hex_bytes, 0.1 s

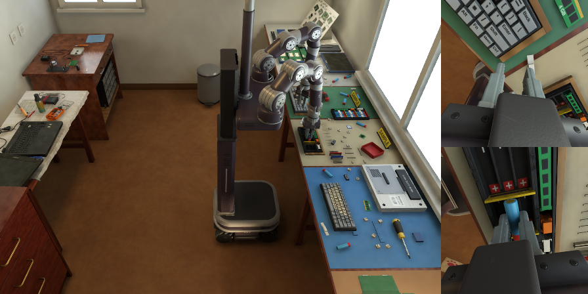R 544 1394 1684, 0 100 0, 100 0 1, 17. L 539 1339 1946, 0 100 -1, 70 0 -71, 31. Base. Camera 1435, 0 66 75, 100 0 0

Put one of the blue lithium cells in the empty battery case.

7FD7FF820800800800FFF800800800800800800AC3800800800
